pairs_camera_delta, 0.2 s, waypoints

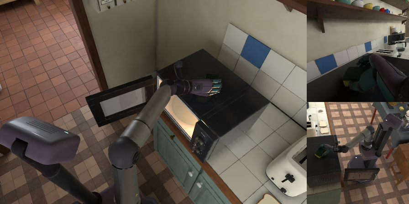R 274 -100 987, 57 -20 80, 82 14 -55, 58, tips 20 11 125, 21 87 126, 4 83 125, -13 83 122, -28 90 109. Camera 1042, -2 -59 -81

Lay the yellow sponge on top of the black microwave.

position x=+0 y=+0 z=+0 grip=-3 thumb thumb_x=-1 thumb_y=+2 thumb_z=+0 index index_x=+0 index_y=+0 index_z=+0 middle middle_x=+0 middle_y=-1 middle_z=+0 ring ring_x=+0 ring_y=-1 ring_z=+0 little little_x=+0 little_y=+2 little_z=-1
